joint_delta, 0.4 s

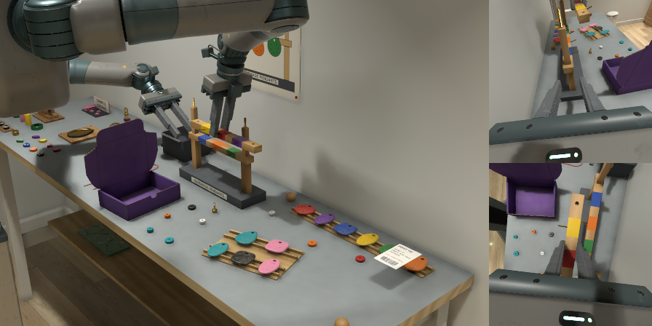R joints 94 24 -116 106 -85 53 -19, 540 -23 214, -7 25 -97, 99 12 -4, 25. L joints 25 49 -39 86 -66 62 -83, 565 231 127, 10 -86 -50, -99 -12 0, 42. Torso joints 872. Base. Camera -295 -1435 826, 50 77 -40, 83 -55 -2

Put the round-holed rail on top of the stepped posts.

R537415562420568553506490 L500500500500500500501500 B500500500
